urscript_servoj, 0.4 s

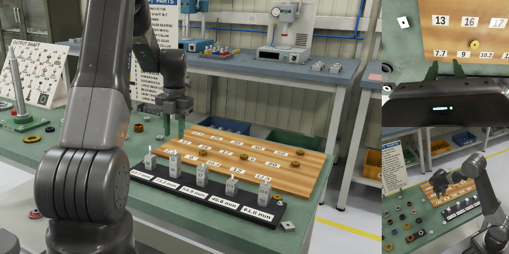R joints -24 41 85 0 54 17, 552 145 71, 0 0 -100, 12 -99 0, 36. Torso joints 381. Base. Camera -254 -365 468, 81 45 -37, 50 -87 2
servoj([-0.4144, 0.7172, 1.4767, -0.0009, 0.9501, 0.2903])
rq_move(171)
set_torso([0.381])
set_base([0.000, 0.000, 0.0000])

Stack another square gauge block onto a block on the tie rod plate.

servoj([-0.4950, 0.8788, 1.2001, -0.0014, 1.0617, 0.3140])
set_base([0.000, 0.000, -0.0002])
